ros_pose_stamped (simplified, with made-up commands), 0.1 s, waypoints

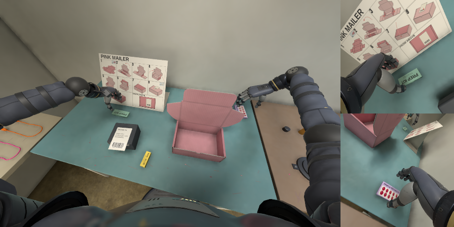R 581 -428 889, 0 0 -100, 11 99 0, 85, tips 15 -3 125, 21 97 126, 4 97 125, -13 97 121, -28 97 106. L 557 327 902, 0 0 -100, -98 21 0, 68, tips 15 -5 124, 21 -88 125, 4 -88 125, -12 -88 122, -27 -88 109. Base. Head 2 52. Camera 126 3 1373, 62 2 -79, 3 -100 0
right_pose: {position: {x: 0.5808, y: -0.4280, z: 0.8889}, orientation: {x: 0.053, y: 0.999, z: 0.000, w: 0.000}}
right_gripper: {position: 0.0848}
right_thumb: {thumb_x: 0.0150, thumb_y: -0.0032, thumb_z: 0.1247}
right_index: {index_x: 0.0212, index_y: 0.0967, index_z: 0.1256}
right_middle: {middle_x: 0.0039, middle_y: 0.0965, middle_z: 0.1251}
right_ring: {ring_x: -0.0125, ring_y: 0.0973, ring_z: 0.1214}
right_little: {little_x: -0.0278, little_y: 0.0973, little_z: 0.1060}
left_pose: {position: {x: 0.5569, y: 0.3271, z: 0.9016}, orientation: {x: -0.627, y: 0.779, z: 0.001, w: 0.001}}
left_gripper: {position: 0.0676}
left_thumb: {thumb_x: 0.0145, thumb_y: -0.0053, thumb_z: 0.1241}
left_index: {index_x: 0.0207, index_y: -0.0880, index_z: 0.1251}
left_middle: {middle_x: 0.0041, middle_y: -0.0880, middle_z: 0.1255}
left_ring: {ring_x: -0.0122, ring_y: -0.0882, ring_z: 0.1216}
left_little: {little_x: -0.0274, little_y: -0.0885, little_z: 0.1094}
base: {forward: 0.0000, left: 0.0000, turn_left: 0.000}
head: {pan: 0.034, tilt: 0.906}

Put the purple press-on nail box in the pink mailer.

right_pose: {position: {x: 0.5796, y: -0.4269, z: 0.8310}, orientation: {x: 0.053, y: 0.999, z: 0.000, w: -0.002}}
right_gripper: {position: 0.0847}
right_thumb: {thumb_x: 0.0151, thumb_y: -0.0031, thumb_z: 0.1247}
right_index: {index_x: 0.0212, index_y: 0.0970, index_z: 0.1256}
right_middle: {middle_x: 0.0040, middle_y: 0.0964, middle_z: 0.1251}
right_ring: {ring_x: -0.0125, ring_y: 0.0967, ring_z: 0.1218}
right_little: {little_x: -0.0277, little_y: 0.0971, little_z: 0.1060}
left_pose: {position: {x: 0.5567, y: 0.3270, z: 0.9013}, orientation: {x: -0.625, y: 0.781, z: 0.002, w: 0.000}}
left_gripper: {position: 0.0672}
left_thumb: {thumb_x: 0.0146, thumb_y: -0.0054, thumb_z: 0.1242}
left_index: {index_x: 0.0207, index_y: -0.0881, index_z: 0.1250}
left_middle: {middle_x: 0.0041, middle_y: -0.0883, middle_z: 0.1255}
left_ring: {ring_x: -0.0121, ring_y: -0.0875, ring_z: 0.1219}
left_little: {little_x: -0.0275, little_y: -0.0888, little_z: 0.1094}
base: {forward: -0.0002, left: 0.0000, turn_left: 0.001}
head: {pan: 0.032, tilt: 0.906}
